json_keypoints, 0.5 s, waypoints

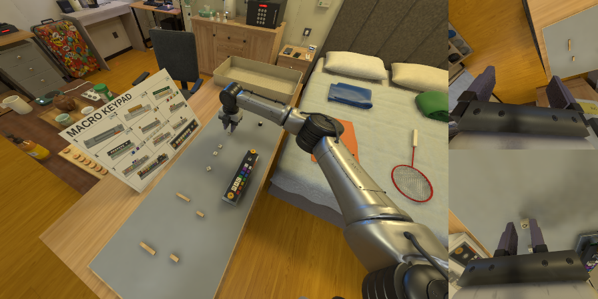R 648 -310 55, 0 0 -100, -86 -51 0, 25. L 351 407 338, 0 0 -100, 0 -100 0, 94. Base. Head -30 54. Camera 223 -36 572, 51 -29 -81, -50 -87 0
{"right": {"points": [648.0, -309.9, 175.1, 667.9, -298.4, 55.1, 628.8, -321.4, 55.0]}, "left": {"points": [351.4, 407.3, 457.5, 351.5, 350.3, 337.5, 351.3, 464.3, 337.5]}, "base": [0.0, 0.0, 0.000], "head": [-0.518, 0.947]}

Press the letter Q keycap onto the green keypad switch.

{"right": {"points": [647.5, -311.1, 145.4, 667.0, -299.2, 25.5, 628.4, -323.1, 25.4]}, "left": {"points": [351.4, 407.3, 457.5, 351.4, 350.4, 337.5, 351.2, 464.4, 337.5]}, "base": [-0.1, 0.1, 0.000], "head": [-0.516, 0.947]}
